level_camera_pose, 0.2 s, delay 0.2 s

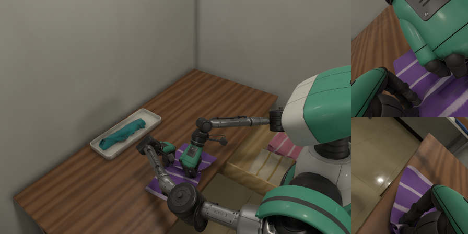R 41 910 751, 1 100 1, -58 1 -82, 0, tips 13 34 126, 23 45 124, 6 49 126, -10 43 56, -22 42 51. L -62 912 823, 0 100 2, -58 2 -81, 0, tips 15 -36 125, 26 -49 125, 7 -48 126, -10 -43 56, -22 -42 51. Base. Camera 1708, -2 62 78, 100 4 0
R510727438501600501442501418000t500500500i500500500m500500500r500500500l500500500 L485728456500600502442502419000t500500500i500500500m500500500r500500500l500500500 B500500500

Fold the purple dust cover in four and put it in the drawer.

R510724438501600500442501418000t506535485i496491495m498485491 L484724456500600502442502419000t503469486i494512495m498515491
